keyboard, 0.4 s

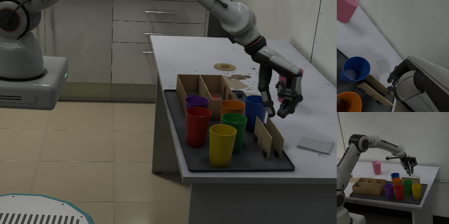R 354 613 1500, 3 97 -25, 99 0 12, 9, tips 21 51 177, 34 81 178, 9 81 178, -14 57 94, -30 56 84. Camera 739, 2 39 92, 100 -6 0

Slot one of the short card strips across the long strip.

> d1 f4 s1 x1
